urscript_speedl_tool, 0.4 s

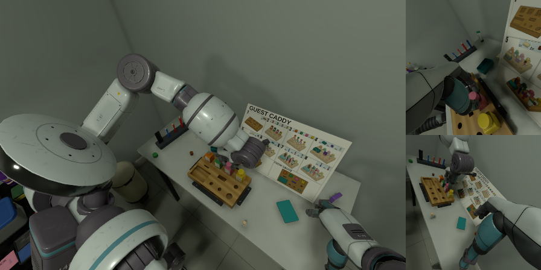R 234 570 107, -1 100 0, 10 0 99, 119, tips 21 -14 152, 30 130 154, 6 130 155. L 27 730 457, 0 100 0, 67 0 -74, 18, tips 22 -39 153, 34 -77 154, 9 -78 154. Camera 1634, -10 74 66, 99 13 0

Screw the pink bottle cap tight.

speedl(in_tool([0.000, 0.000, 0.000, 0.00, 0.00, 0.00]), a=5) # right
rq_move(0) # right
set_thumb([0.000, 0.000, 0.000]) # right
set_index([0.000, 0.000, 0.000]) # right
set_middle([0.000, 0.000, 0.000]) # right
speedl(in_tool([0.000, -0.002, 0.001, 0.01, 0.00, 1.79]), a=5) # left
rq_move(249) # left
set_thumb([0.001, -0.017, -0.007]) # left
set_index([-0.002, 0.008, -0.003]) # left
set_middle([-0.002, 0.010, -0.001]) # left
